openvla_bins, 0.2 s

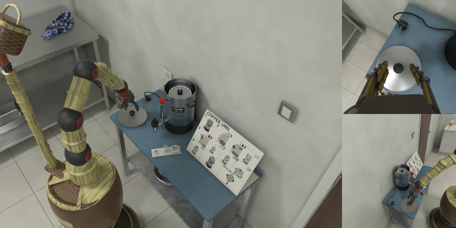R -261 -43 2071, 12 42 90, 94 24 -24, 68. Base. Camera 1557, 0 -69 -72

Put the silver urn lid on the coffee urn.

127 137 138 128 128 128 131 128 128 128
